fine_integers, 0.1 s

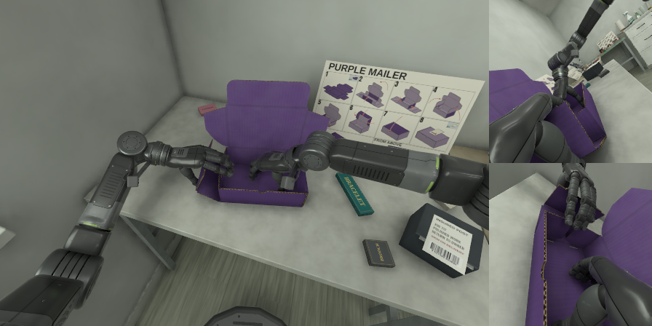R 500 -40 17, 1 2 -100, 53 85 3, 81, tips 15 -2 124, 21 94 125, 4 94 125, -12 95 122, -27 95 107. L 476 116 62, 1 -56 -83, -2 83 -56, 96, tips 14 13 123, 21 -105 124, 4 -106 125, -13 -107 122, -28 -104 102. Base. Head 3 44. Camera 109 5 545, 67 4 -74, 5 -100 0
49996,-3970,1724,8616,30127,416,8122,1498,-185,12408,2125,9442,12538,407,9431,12516,-1216,9509,12171,-2745,9470,10714,47562,11631,6170,-260,30022,-9161,9600,1441,1319,12263,2081,-10524,12437,427,-10647,12512,-1284,-10692,12187,-2789,-10431,10224,0,0,0,524,7680

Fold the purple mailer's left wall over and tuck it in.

49907,-4110,1029,8611,30101,576,7938,1511,-31,12483,2117,9378,12583,411,9423,12520,-1213,9528,12170,-2766,9601,10694,47517,10516,7183,-289,30128,-8700,9600,1482,1216,12317,2073,-10498,12466,433,-10667,12509,-1276,-10637,12194,-2741,-10361,10257,2,-7,-1,527,7679
